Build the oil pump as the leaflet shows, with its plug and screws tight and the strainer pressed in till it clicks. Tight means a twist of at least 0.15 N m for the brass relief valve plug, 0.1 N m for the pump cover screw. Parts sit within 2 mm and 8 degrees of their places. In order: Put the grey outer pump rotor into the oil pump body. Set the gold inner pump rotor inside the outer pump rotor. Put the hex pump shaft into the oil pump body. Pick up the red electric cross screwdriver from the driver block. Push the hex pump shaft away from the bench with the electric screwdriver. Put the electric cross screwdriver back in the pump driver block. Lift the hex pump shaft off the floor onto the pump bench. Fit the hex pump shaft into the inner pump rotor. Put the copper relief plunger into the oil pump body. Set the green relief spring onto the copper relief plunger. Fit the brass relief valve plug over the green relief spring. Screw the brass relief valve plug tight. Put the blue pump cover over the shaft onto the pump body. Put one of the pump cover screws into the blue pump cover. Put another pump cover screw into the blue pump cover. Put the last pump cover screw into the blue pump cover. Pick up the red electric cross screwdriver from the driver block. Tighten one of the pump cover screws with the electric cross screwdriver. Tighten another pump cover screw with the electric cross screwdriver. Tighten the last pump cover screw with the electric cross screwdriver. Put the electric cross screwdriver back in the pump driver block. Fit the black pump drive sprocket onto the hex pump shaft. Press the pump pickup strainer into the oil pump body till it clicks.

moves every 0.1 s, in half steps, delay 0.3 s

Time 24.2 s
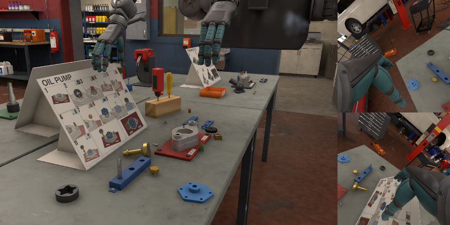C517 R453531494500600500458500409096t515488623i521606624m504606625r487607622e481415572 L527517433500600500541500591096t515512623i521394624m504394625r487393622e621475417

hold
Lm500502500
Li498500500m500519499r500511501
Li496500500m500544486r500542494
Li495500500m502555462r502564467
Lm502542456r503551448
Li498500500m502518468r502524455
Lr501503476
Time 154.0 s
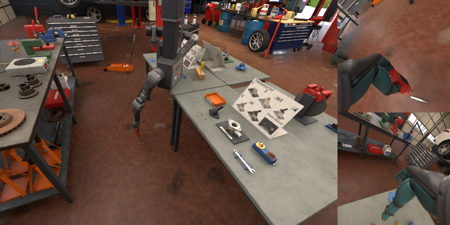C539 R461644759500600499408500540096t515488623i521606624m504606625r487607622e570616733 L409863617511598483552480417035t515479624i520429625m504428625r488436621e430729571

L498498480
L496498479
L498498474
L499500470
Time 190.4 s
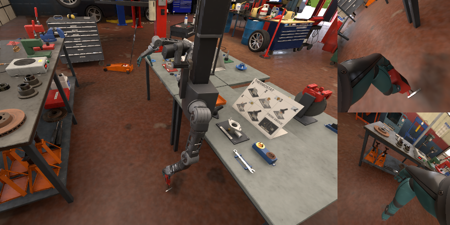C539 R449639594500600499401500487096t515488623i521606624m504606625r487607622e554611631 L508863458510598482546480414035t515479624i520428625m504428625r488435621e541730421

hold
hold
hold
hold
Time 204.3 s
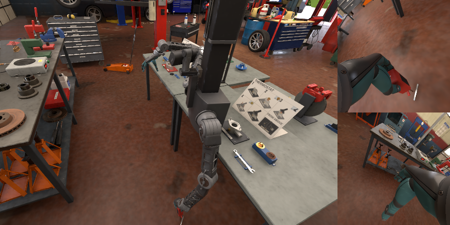C539 R461639572500600499401500489096t515488623i521606624m504606625r487607622e568611604 L533863391510598481543479412036t515479624i521429625m504428625r488436622e563726381

L499498499
hold
hold
hold
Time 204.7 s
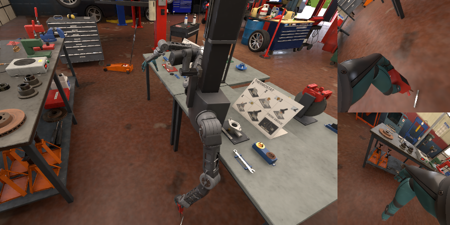C539 R461639572500600499401500489096t515488623i521606624m504606625r487607622e568611604 L534862397509598481544479413036t515479624i521429625m504428625r488435622e566725380

L499498501
L498498504 B500502500
L497500506 B499503501
L496500507 B499505501
L496498507 B499505501
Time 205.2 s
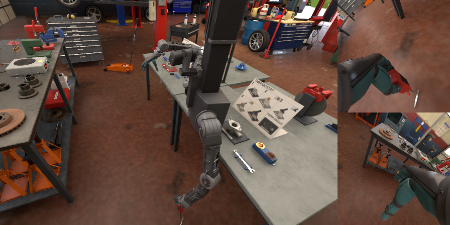C539 R461639572500600499401500489096t515488623i521606624m504606625r487607622e568611604 L534862397509598482544480413036t515479624i521429625m504428625r488436622e566725380

L493498513e490500496 B498506501
L490498513e490502496 B498507501
L494500517e490502498 B498508501
L493498515500502500500 B498509501
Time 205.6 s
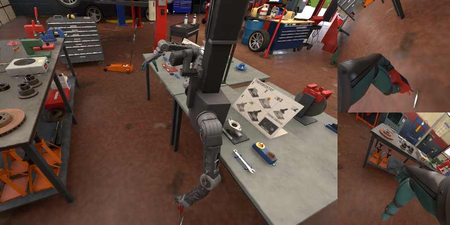C539 R461639570500600500401500489096t515488623i521606624m504606625r487607622e568611603 L534862397509598482544479413036t515479624i521429625m504428625r488435622e567725379

L491498517 B497510502
L490498521 B497511502
L488498522 B497512502
L488498525 B497513502
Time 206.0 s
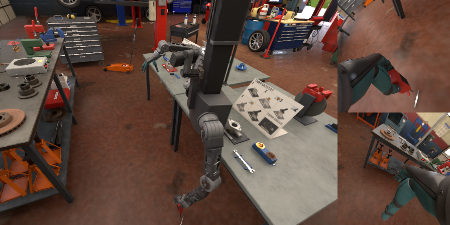C539 R462639567500600499401500489096t515488623i521606624m504606625r487607622e569611600 L533862397509598482544479413036t515479624i521429625m504428625r488435622e566725376

L485500525 B497513502
L487500527m500514496r500501499 B496514503
L488500528500502500500 B496515503
L488498531 B496516503
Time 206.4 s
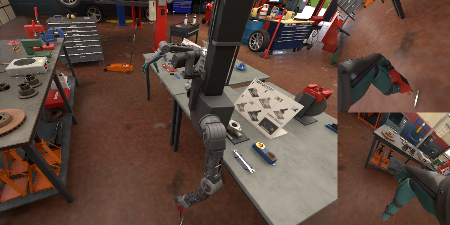C539 R463639562500600500401500488096t515488623i521606624m504606625r487607622e570611595 L533862397509598482544480413036t515479624i521429625m504428625r488435622e567726372

L487498529t503461485r501503499 B496516502
L482498531 B496516502
L485500534500502500500 B496517503
L484500535 B496517503
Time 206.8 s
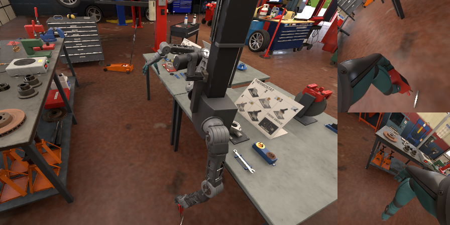C539 R465639555500600500401500487096t515488623i521606624m504606625r487607622e571611590 L534862397509598482544480413036t515479624i520429625m504428625r487436621e567727368

L485498534e469502505 B496517503
L484498532e467502506 B496518503
L481498535e470502509 B496518503
L482500536500502500500e473504515 B496518503
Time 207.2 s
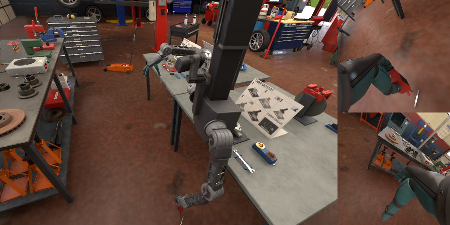C539 R467639548500600500401500487096t515488623i521606624m504606625r487607622e573611583 L534862397509598482544480413036t515479624i520429625m504428625r488436621e567727363

L486500535r500501500e473504515 B496518503
L485500536e477504516 B495519503
L484498535e481506518 B495518503
L485498534e485506519 B496518503
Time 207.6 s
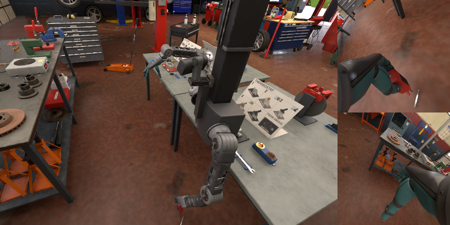C539 R468639540500600500401500486096t515488623i521606624m504606625r487607622e575611577 L533862396509598481544479413036t515479624i520429625m504428625r488436621e564728358

L484500535500502500500e490508524 B497518503
L481500535e494508525 B496518503
L482500534e495508527 B496517503
L491500534e494508525 B496517503
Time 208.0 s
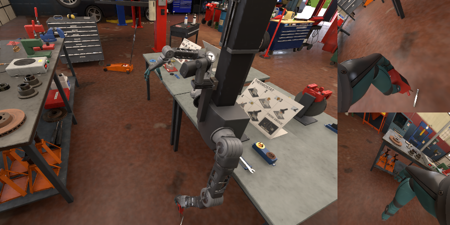C539 R471639532500600500401500485096t515488623i521606624m504606625r487607622e576611570 L534861396509598481545479413036t515479624i520429625m504428625r487436621e564728354

L489500535500502500500e494508525 B497517503
L482500531e494506525 B497516503
L482498528e494506525 B497515503
L487498529e492504524 B497515502
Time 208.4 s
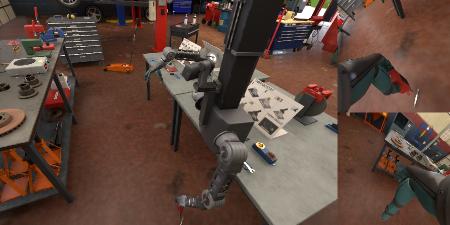C539 R473639525500600500401500484096t515488623i521606624m504606625r487607622e578611563 L534862396509598482545479413036t515479624i520429625m504428625r487436621e566730353

L492500530e492504524 B497514502
L488500525500502500500e492504524 B497513502
L487500524e491504522 B497513502
L488500525e492504521 B498512502
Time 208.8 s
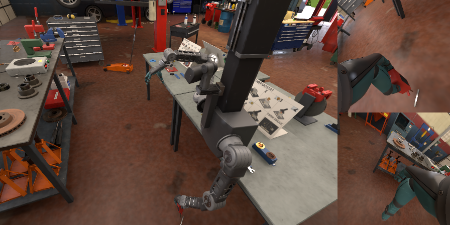C539 R474639518500600500401500483096t515488623i521606624m504606625r487607622e579610557 L534861396509598482545479413036t515479624i520429625m504428625r487436621e567730352

L490500521 B498511502
L491500517 B498510502
L491498520 B498509502
L493498518t502461485r501500500 B498508501
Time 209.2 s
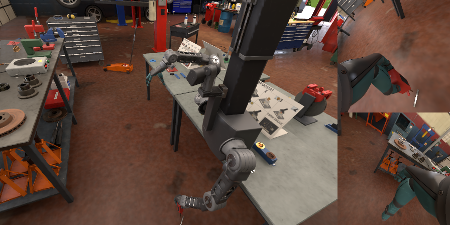C539 R476639513500600500401500483096t515488623i521606624m504606625r487607622e581611552 L534862396509598482544480413036t515479624i520429625m504428625r487436621e568731351

L493500515 B499507501
L494500514 B499507501
L493500510 B499506501
L494498506500502500500 B499504501
